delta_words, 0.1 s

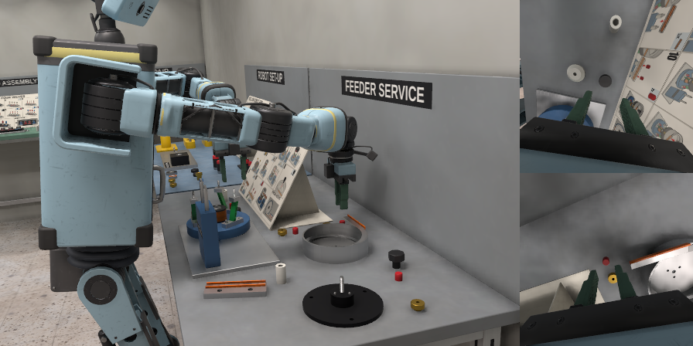R 200 424 1291, -1 100 -1, 14 0 -99, 31. L -106 377 1473, 0 100 -1, 96 0 27, 51. Base. Camera 494, -2 24 97, 100 6 0

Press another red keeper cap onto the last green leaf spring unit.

R down 16 tipaway 0 L tipaway 0
